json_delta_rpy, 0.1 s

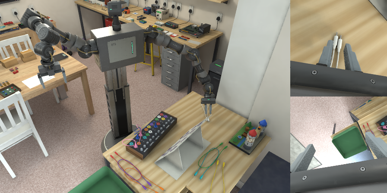R 373 -512 1388, 0 0 -100, 0 100 0, 110. L 547 552 858, 62 -34 -71, -48 -88 1, 25. Base. Camera 1558 -504 2115, -71 34 -62, 44 90 -2

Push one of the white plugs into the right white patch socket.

{"left": {"position": {"x": 0.2, "y": 0.0, "z": -0.9}}}
